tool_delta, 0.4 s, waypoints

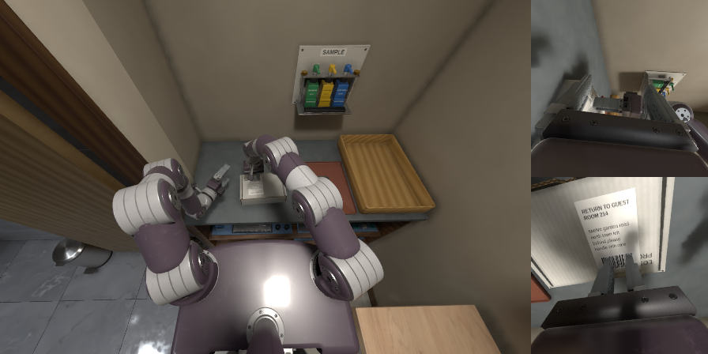R -56 780 516, 0 100 1, -100 0 -9, 24. L -189 711 491, 44 12 89, 19 -98 3, 93. Base. Camera 1713, 0 83 55, 100 0 0

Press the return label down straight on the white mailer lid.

R512476459500501500540 L501499501 B500500500
